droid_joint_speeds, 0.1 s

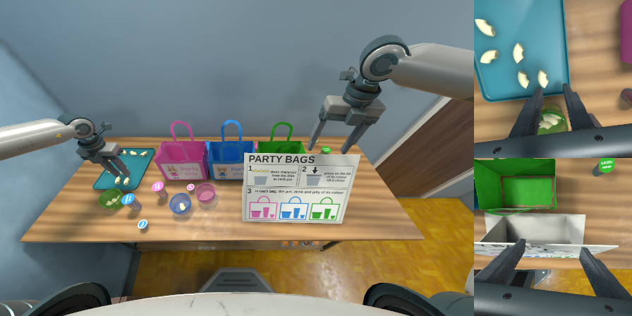R joints 105 57 -93 121 102 -94 72, 502 -295 290, 0 0 -100, -14 -99 0, 96. L joints 91 71 -108 99 -92 73 -151, 540 510 88, 0 -1 -100, 1 -100 1, 36. Torso joints 776. Base. Head 0 49. Camera 134 1 658, 66 0 -75, 0 -100 0

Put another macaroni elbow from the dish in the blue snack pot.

[0.00, 0.00, 0.00, 0.00, 0.00, 0.00, 0.00, 0.25, -0.03, 0.00, 0.02, -0.07, 0.02, -0.01, -0.07, 0.72, 0.000, 0.000, 0.000, 0.00, 0.00, 0.00]
